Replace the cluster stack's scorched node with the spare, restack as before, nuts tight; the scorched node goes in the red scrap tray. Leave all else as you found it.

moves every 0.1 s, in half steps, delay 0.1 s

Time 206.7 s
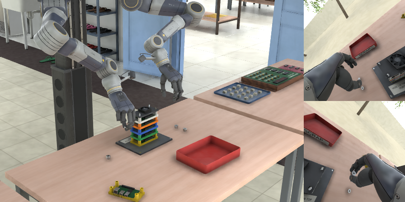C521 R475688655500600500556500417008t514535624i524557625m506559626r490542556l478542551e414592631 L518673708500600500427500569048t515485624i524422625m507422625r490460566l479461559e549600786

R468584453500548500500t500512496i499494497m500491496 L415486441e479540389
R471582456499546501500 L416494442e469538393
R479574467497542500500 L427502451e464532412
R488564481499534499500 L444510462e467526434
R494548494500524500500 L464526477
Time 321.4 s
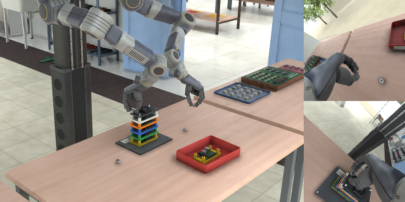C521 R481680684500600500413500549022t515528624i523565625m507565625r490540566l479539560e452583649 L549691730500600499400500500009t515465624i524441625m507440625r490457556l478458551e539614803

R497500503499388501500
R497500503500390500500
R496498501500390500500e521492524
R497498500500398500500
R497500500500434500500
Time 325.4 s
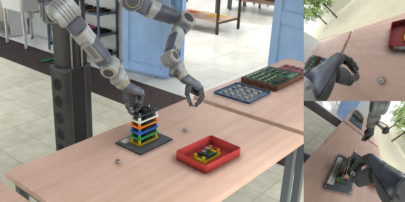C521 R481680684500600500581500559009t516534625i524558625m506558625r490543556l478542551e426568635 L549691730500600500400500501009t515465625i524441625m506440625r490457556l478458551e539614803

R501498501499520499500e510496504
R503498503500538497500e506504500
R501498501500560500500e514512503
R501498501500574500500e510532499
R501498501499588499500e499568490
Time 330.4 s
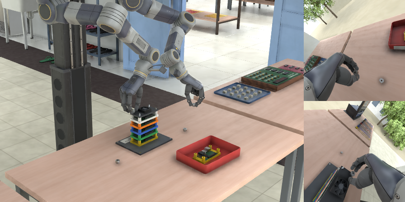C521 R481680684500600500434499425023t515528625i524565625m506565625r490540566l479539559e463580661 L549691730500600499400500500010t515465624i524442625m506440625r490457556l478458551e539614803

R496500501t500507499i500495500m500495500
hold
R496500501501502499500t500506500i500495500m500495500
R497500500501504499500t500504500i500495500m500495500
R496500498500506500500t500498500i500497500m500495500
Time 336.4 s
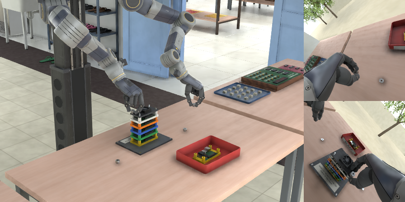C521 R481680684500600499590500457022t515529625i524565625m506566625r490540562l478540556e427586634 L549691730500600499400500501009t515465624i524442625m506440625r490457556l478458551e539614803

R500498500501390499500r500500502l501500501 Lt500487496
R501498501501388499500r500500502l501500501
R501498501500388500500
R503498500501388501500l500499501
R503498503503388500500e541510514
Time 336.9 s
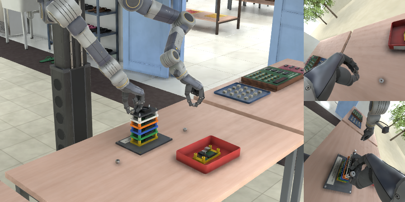C521 R481680684500600499575500566021t515529625i524565625m506565625r490540566l479540558e426568635 L549691730500600500400500500009t515465624i524442625m506440625r490457556l478458551e539614803

R500498506503388500500m500502501e523552500
R497500503500388503500e527574502
R497500500499390501500e545570515
R500500500499390501500e563550531
R500500503499388501500
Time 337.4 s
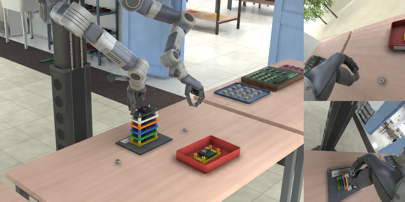C521 R481680684501600500479500598022t515529625i524565625m506565625r490540566l478539559e436579638 L549691730500600500400500500009t515465624i524442625m506440625r490457556l478458551e539614803

R500498506500388500500
R500498508501388501500e571514557 Le500498497
R498500507499388501500e560516554 Le500498497
R498500504500390500500
R497500503500390500500
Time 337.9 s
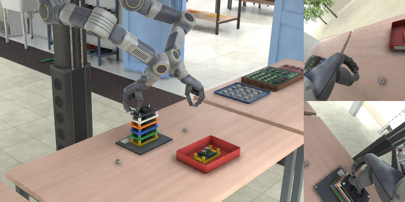C521 R481680684500600500408500539022t515529625i524565625m506565625r490540566l478539559e455584651 L549691730500600499400500500009t515465624i524442625m506440625r490457556l478458551e539614803

R496500501500388500500e535490539
R499498501500390500500e523496527
R499498501500398500500
R499500501499434499500
R496500501
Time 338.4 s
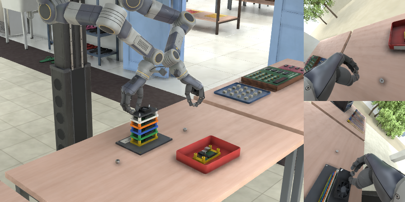C521 R481680684500600500426500433022t515529625i524565625m506565625r490540566l478539559e463580661 L549691730500600499400500500009t515465624i524442625m506440625r490457556l478458551e539614803

R497498500500498500500
hold
hold
R497500500t500504500i500497500m500497500
R497500500500502500500t500506500i500495500m500495500
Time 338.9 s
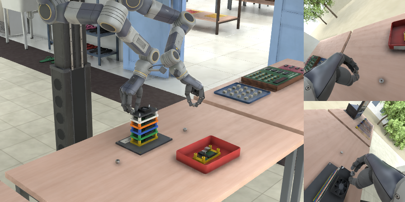C521 R481680684500600500434500425022t515529625i524565625m506565625r490540566l478539559e463579662 L549691730500600499400500501009t515465624i524442625m506440625r490457556l478458551e539614803

R496500501500504500500t500506500m500495500
Rt500505500i500495500m500495500 Lt502487496
R496500498500504500500t500500499i500495500m500495500
R496500498500506500500t500503498i500499499m500499499
R497500500500510500500t501509497i499498499m500498498r500500499l501500499
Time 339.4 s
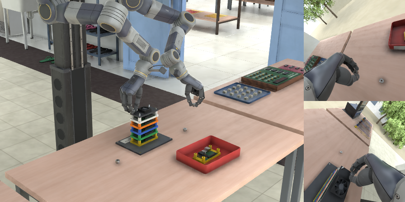C521 R481680684500600500432500427011t515533625i524559626m506559626r490540566l478539559e463580662 L549691730500600499400500500009t515465624i524442625m506440625r490457556l478458551e539614803

R499500501499520499500t501515496i499497498m500496497r500500497l501500497
R497500500499556499500t501515496i499495498m500495498
R496498498500592500500t502513496r500500497l501500497
R496498498501610499500m499494498r500500497
R496500498501612499500r500500497l500501498
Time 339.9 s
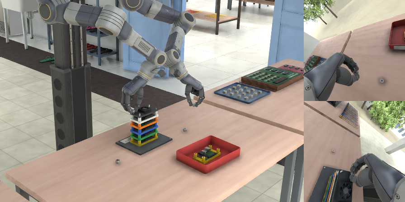C521 R482680685500600499408500461009t515535624i524559625m507560625r490540563l479539556e461583659 L549691730500600499400500500009t515465624i524442625m506440625r490457556l478458551e539614803

R494498500501612499500r500500497l500500498
R494498500501612499500
R496500501500610500500r500501497l500501498
R496498501500610500500
R496498501501612499500
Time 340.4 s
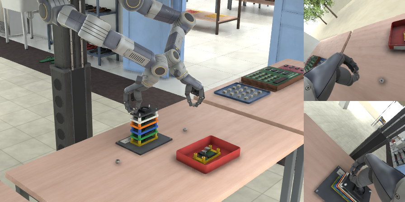C521 R482680684500600499416500554009t515535624i524559625m506559625r490540559l479540553e446589645 L549691730500600499400500500009t515465624i524442625m506440625r490457556l478458551e539614803

R496500501501612499500r499501499l500501499
R497498503501612499500
R497498503499612499500e414472468
R497500503499610499500r500501499
R500498503501604499500
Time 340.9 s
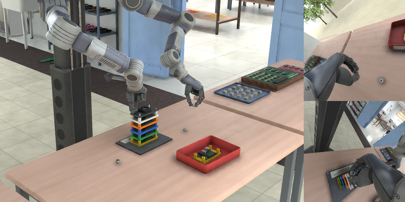C521 R481680684500600499517501599009t515535624i524559625m506559625r490542557l478542551e422586633 L548691730500600500400500501009t515465624i524442625m506440625r490457556l478458551e539614803

R500498503501574499500
R500498503501540499500
R501498501499524499500
R501498501499522499500
R500498503499522499500
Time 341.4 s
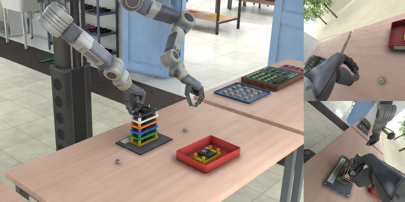C521 R481680684500600500570500571009t514535624i524559625m506559625r490542556l478542551e419575632 L549691730500600500400500500009t515465624i524442625m506440625r490457556l478458551e539614803

R500498503500522500500
R501498501500522500500
R501498501500520500500
R503498503499520499500
R503498503499524499500e520490509
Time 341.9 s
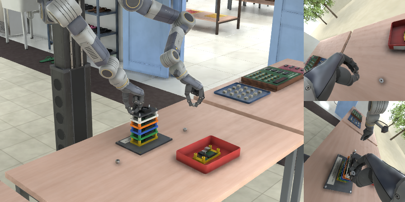C521 R481680684500600500582500557009t514535624i524559625m506559625r490542556l478542551e426568635 L549691730500600500400500501009t515465624i524442625m506440625r490457556l478458551e539614803

R503498503499540499500e511502503
R503498503500560500500t505513496e513512502
R503498500500572500500e504534496
R503498500499588499500e499566490
R501498501499604499500
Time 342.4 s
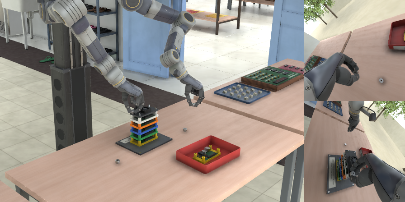C521 R481680684500600501598500520009t514534624i524558625m506558625r490542556l478542551e429570636 L548691730500600500400500501009t515465624i524442625m506440625r490457556l478458551e539614803

R501500501500610500500e538596514
R501500501500612500500
R503498503499612501500t507514496i499495499m500499499e547604538
R503500503499614501500e547594546
R500500500499610501500e544574549
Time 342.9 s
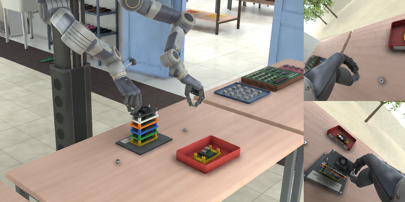C521 R481680684500600501563500423009t512534624i524558625m506558624r490542556l478542551e437596640 L549691730500600500400500500009t515465624i524442625m506440625r490457556l478458551e539614803

R500500500500604500500t509514496i498495498m500496498
R503500500499570499500e518544530
R501500499499528499500
hold
R501500499t511513496i498493498m500498500
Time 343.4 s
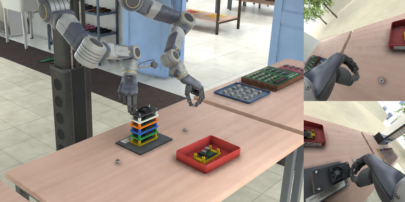C521 R481680685500600500497499400007t511536624i524559625m506557624r490542556l478542551e444610649 L549691730500600499400500501009t515465624i524442625m506440625r490457556l478458551e539614803

Rt510511497i499494498m500499500
Rt504505499i499497499
Rt500499500i500501500m500501500
Rt500498500i500502500m500502500
Rt501497500i500503500m500504500
R501498501t502497500i500504500m500505500
R500496500t504494500i500504500m500505500r500500503l500499501
